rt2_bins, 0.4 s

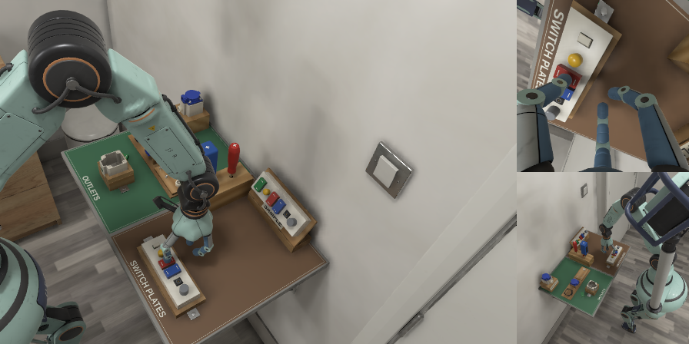R 400 -78 863, -5 -1 -100, 99 11 -5, 47, tips 0 -59 148, 15 9 146, -15 8 147. Base. Camera 164 -578 1776, 42 53 -74, 86 -49 14

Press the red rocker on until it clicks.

0 128 128 132 128 128 128 165 128 121 125 128 128 128 128 128 128 128 128 128
